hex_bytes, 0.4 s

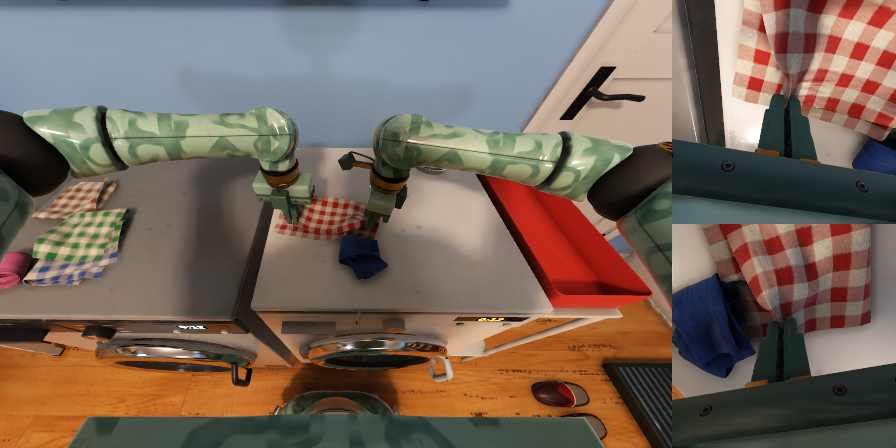R 81 404 325, -10 99 2, 25 1 97, 3. L -101 404 337, 1 100 -1, 99 -2 -11, 3. Base. Head 0 52. Camera 1297, 0 78 62, 100 0 0

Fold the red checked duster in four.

7FC7F381C80080B80BF357EE80081F8007EE80AF48800800800800800
